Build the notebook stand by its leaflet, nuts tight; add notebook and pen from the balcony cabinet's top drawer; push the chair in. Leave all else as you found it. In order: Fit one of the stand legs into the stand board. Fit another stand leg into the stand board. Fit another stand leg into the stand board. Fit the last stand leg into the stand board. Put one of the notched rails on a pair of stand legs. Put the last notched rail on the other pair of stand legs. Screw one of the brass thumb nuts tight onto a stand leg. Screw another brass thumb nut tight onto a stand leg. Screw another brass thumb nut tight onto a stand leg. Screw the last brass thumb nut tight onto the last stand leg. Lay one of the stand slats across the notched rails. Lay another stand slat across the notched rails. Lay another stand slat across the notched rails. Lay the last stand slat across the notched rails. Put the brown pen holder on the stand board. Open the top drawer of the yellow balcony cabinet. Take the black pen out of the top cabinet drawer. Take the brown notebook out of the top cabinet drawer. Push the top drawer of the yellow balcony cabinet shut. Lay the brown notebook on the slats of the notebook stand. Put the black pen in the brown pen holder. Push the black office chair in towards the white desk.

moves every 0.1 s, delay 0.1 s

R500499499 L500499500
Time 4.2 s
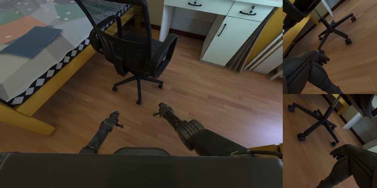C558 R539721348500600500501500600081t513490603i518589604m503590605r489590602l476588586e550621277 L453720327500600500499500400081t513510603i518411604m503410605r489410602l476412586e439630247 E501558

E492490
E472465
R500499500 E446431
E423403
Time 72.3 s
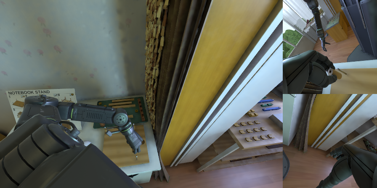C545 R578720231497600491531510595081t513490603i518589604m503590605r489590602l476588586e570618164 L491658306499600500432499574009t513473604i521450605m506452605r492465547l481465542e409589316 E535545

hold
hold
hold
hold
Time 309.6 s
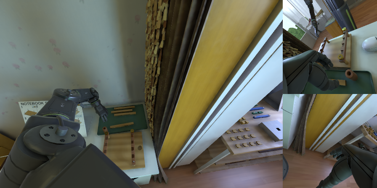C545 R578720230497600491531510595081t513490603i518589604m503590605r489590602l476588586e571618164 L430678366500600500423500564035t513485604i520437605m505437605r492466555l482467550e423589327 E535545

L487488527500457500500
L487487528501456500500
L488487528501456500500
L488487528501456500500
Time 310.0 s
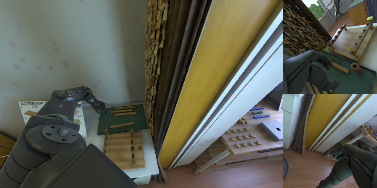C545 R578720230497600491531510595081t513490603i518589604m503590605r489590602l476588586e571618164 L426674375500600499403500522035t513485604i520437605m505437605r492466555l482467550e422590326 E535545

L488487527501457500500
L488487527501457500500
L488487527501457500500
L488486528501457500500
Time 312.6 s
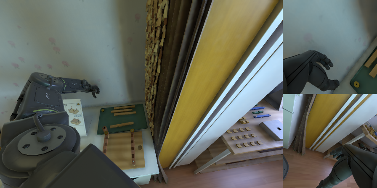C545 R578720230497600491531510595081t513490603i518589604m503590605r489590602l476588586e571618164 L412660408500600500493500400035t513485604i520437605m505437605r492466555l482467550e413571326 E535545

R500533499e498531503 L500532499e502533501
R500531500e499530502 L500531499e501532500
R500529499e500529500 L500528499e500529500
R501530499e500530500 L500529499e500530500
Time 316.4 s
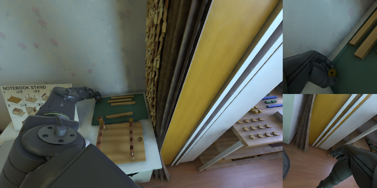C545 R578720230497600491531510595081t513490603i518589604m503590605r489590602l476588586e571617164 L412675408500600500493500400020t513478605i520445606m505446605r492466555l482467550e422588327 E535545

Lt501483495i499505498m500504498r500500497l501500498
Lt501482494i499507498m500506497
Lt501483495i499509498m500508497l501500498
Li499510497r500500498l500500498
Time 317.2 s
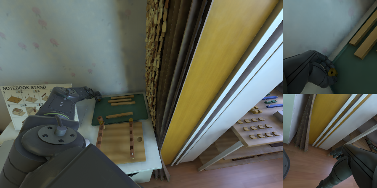C545 R578720230497600491531510595081t513490603i518589604m503590605r489590602l476588586e571617164 L412675408500600500493500400017t512475604i521446605m506447605r492466551l482467546e422588327 E535545

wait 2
Lt503484495r499499498l500499499
R500499499 L500497499
R500494499e500494500 L500492499e501495500
R501486499e500486500 L500485499e501488500
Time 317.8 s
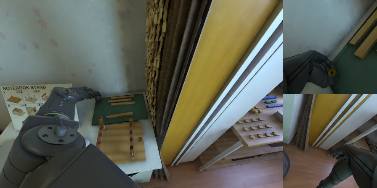C545 R578720230497600491531510595081t513490603i518589604m503590605r489590602l476588586e571617164 L412675408500600500493500400017t513475604i521446605m506447605r491465548l482465544e422587327 E535545

R501478499e500478500 L500477499e501479500
R501470499e501472498 L500469498e497469500
R500465499e502468497 L500464498r500499499l500499499e494463500
R500466499e502468498 L501464498e496464500
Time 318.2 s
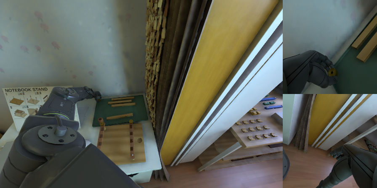C545 R578719230497600491531510595081t513490603i518589604m503590605r489590602l476588586e571617164 L412675408500600500493500400017t513476604i521446605m506447605r491465548l482465544e422587327 E535545

R500467499e501468499 L501465498e498466500
R500468499e500469500 L501466498e499467500
R500469499e500469500 L500467499e500469500
R500469499e500469500 L500468499e500469500
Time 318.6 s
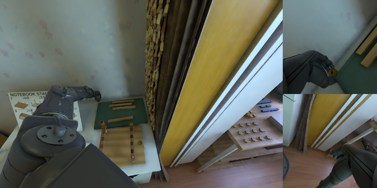C545 R578718230497600491531510595081t513490603i518589604m503590605r489590602l476588586e571617163 L412674408500600500493500400017t513476604i521446605m506447605r491464547l482464543e420586327 E535545

R500470499e500470500 L500468499e500470501
R500470499e500470500 L500469499e500470500
R500471499e500471500 L500469499e500471500
R500472499e500472500 L500471498e501472500
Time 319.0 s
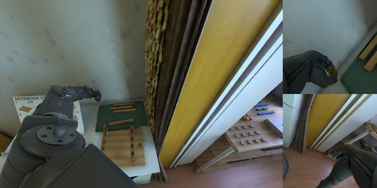C545 R578718230497600491531510595081t513490603i518589604m503590605r489590602l476588586e571616163 L412674408500600500493500400017t513476604i521446605m506447605r491464547l482464543e420585327 E535545

R500474499e499473502 L500473498e503475500
R500479499e497477504 L500478498e507482500
R500487499
L501493499
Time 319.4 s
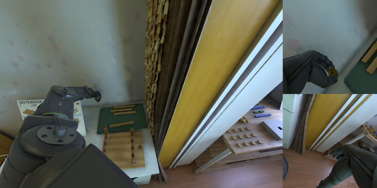C545 R578719230497600491531510595081t513490603i518589604m503590605r489590602l476588586e571617164 L412674408500600500493500400017t513476604i521446605m506447605r491464547l482464543e421586327 E535545

hold
hold
hold
hold
L507499488500504500500
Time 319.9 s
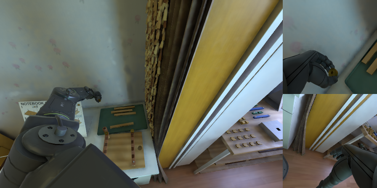C545 R578720230497600491531510595081t513490603i518589604m503590605r489590602l476588586e571618164 L412676408500600500493500400017t513476604i521446605m506447605r491464547l482464543e422588327 E535545

L516500475500509500500
L528502457500515500500
L537504444500520500500
L545505434500524499500
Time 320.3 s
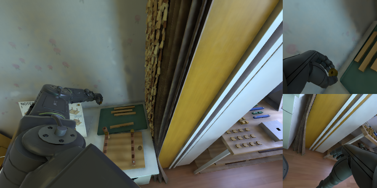C545 R578720230497600491531510595081t513490603i518589604m503590605r489590602l476588586e571618164 L417676401499600500483500401017t513476604i521446605m506447605r491464547l482464543e416583325 E535545

L549506431500526499500
L551505430499527499500
L552505430499527499500
L552506430499527499500
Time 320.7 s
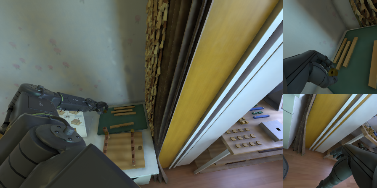C545 R578720231497600491531510595081t513490603i518589604m503590605r489590602l476588586e571618164 L431679380500600500458500409017t513476604i521446605m506447605r491464547l482464543e406577318 E535545

L553506429500527499500
L553507429500527499500e497498497
L553507429500527499500
L552507429500527499500
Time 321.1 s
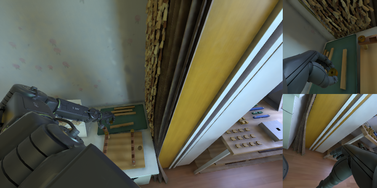C545 R578720230497600491531510595081t513490603i518589604m503590605r489590602l476588586e571618164 L447682358500600501434500425017t513476604i521446605m506447605r491464547l482464543e403575315 E535545

L551508429499527500500
L551508428499526500500
L552508429499526500500
L551508429499527499500
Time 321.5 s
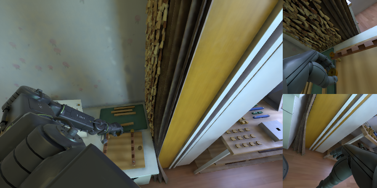C545 R578720231497600491531510595081t513490603i518589604m503590605r489590602l476588586e571618164 L463684337500600500416500446017t513476604i521446605m506447605r491464547l482464543e404577316 E535545

L550508429500527499500
L549507431500526499500e522526509
L546507435500524500500
L539505446500521500500
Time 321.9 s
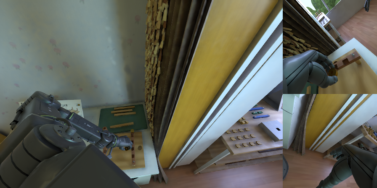C545 R578720231497600491531510595081t513490603i518589604m503590605r489590602l476588586e571618164 L479687315500600501404501472017t513476604i521446605m506447605r491464547l482464543e408585317 E535545

L530504457499516500500
L518502473499511500500
hold
L503500494
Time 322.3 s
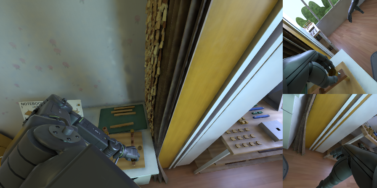C545 R578720231497600491531510595081t513490603i518589604m503590605r489590602l476588586e570618164 L488689303500600500401500489017t513476604i521446605m506447605r491464547l482464543e415592320 E535545

hold
hold
hold
L500501501498499497500
L499504502497499496500
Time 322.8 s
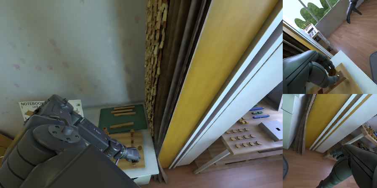C545 R578720231497600491531510595081t513490603i518589604m503590605r489590602l476588586e570618164 L488689302500600500401500490017t513476604i521446605m506447605r491464547l482464543e416592320 E535545

L498507502496500496500
L498509501
L499510500
L500510500500500499500
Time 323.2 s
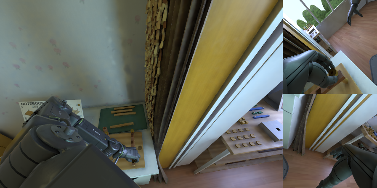C545 R578720231497600491531510595081t513490603i518589604m503590605r489590602l476588586e570618164 L488691302504600496401504490017t513476604i521446605m506447605r491464547l482464543e415593319 E535545

hold
hold
L500501499
hold
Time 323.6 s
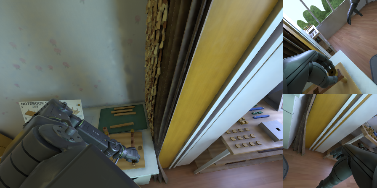C545 R578720231497600491531510595081t513490603i518589604m503590605r489590602l476588586e571618165 L488693303505600496401504490017t514476604i521446605m506447605r491464547l482464543e415595318 E535545

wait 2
L500501499500511500500
L500501499500522500500
L501501499500531500500
L501501500500534500500
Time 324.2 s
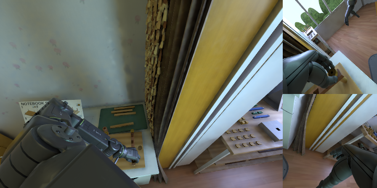C545 R578720231497600491531510595081t513490603i518589604m503590605r489590602l476588586e571618165 L488693302505600496400505498017t514476604i521446605m505447605r491464547l482464543e416594319 E535545

L501500500500534500500
L500500500500534500500
L500500499500536501500
L500501499500537501500
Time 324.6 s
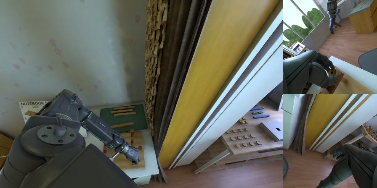C545 R578720230497600491531510595081t513490603i518589604m503590605r489590602l476588586e571618164 L489693302503600495406505533017t514476604i520446605m505448605r491464547l482464543e425591327 E535545

L500501500500540501500
L500500500500543501500e543493519
L500500499500547501500e540497514
L500500499500550501500e535504508
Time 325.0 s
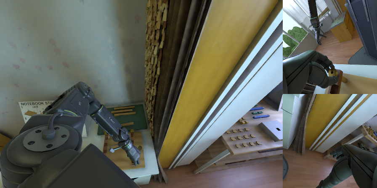C545 R578720230497600491531510595081t513490603i518589604m503590605r489590602l476588586e570618164 L489693302501600494427505568017t514476604i520446605m505448605r491464547l482464543e437587335 E535545

L500501499500554501500e531510503
L499501499500557501500e530514499
L499501499501560501500e532517497
L499501499501563501500
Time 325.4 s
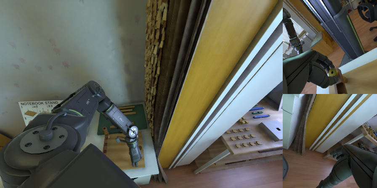C545 R578720230497600491531510595081t513490603i518589604m503590605r489590602l476588586e570617164 L489693302498600494474505596017t515476604i520446605m505448604r491464547l482464543e447589336 E535545

L499501499501565500500e542514496
L499501499501565500500
L499501499500557501500e539511494
L499501500500546501500
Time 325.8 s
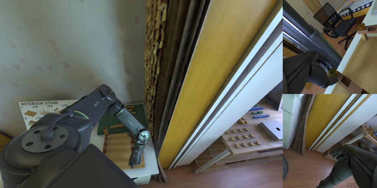C545 R578720231497600491531510595081t513490603i518589604m503590605r489590602l476588586e570618164 L488693302495600498540504591016t514476604i520446605m505448605r491464547l482464543e459593336 E535545

L499500500500529501500t500483495i498509497m500505498
hold
L499501500501507500500
hold
